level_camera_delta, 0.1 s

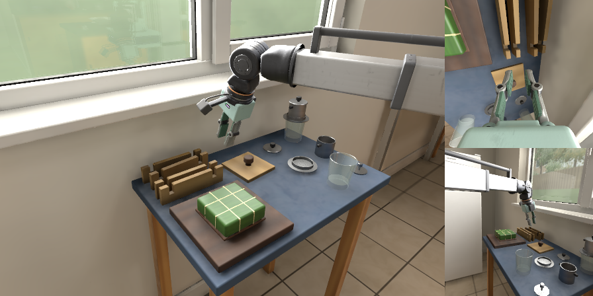R 16 352 704, -20 94 28, -56 -34 76, 24. Base. Camera 492, 1 48 88, 100 -2 0

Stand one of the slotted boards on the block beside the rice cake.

R500500501 B551500499
